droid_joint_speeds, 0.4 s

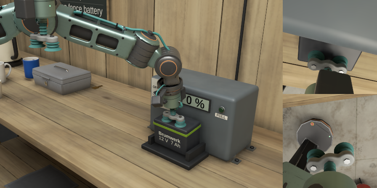R joints 151 -9 60 77 63 -67 125, 458 57 369, 0 0 -100, 79 -61 0, 40. L joints 112 -6 -10 49 -2 -55 50, 755 260 108, 15 16 -98, 71 -71 0, 0. Torso joints 670. Camera 621 -578 510, 4 93 -35, 100 -4 1

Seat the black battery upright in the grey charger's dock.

[0.00, -0.01, -0.01, -0.01, 0.00, -0.01, -0.01, 0.00, -0.15, 0.06, -0.02, -0.24, 0.00, -0.09, -0.03, 1.00, 0.000]
